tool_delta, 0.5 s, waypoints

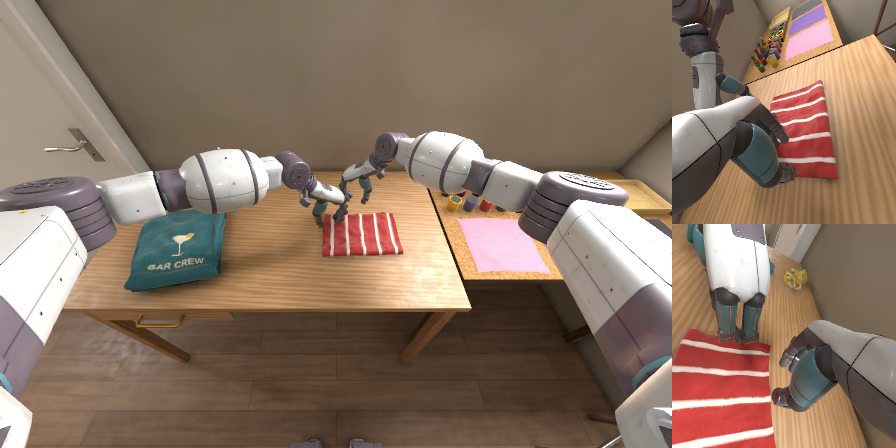R 76 635 691, 7 100 -4, -90 8 43, 40, tips 21 28 153, 30 88 154, 6 89 154. L -23 632 573, -6 100 -4, -89 -7 -44, 40, tips 21 -28 153, 30 -88 154, 6 -88 154. Base. Head 0 49. Camera 1546, 0 75 66, 100 0 0

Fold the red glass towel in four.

R558576542491497451499t500500500i500500500m500499500 L542510552509498549499t500500500i500500500m500500500 B500500500
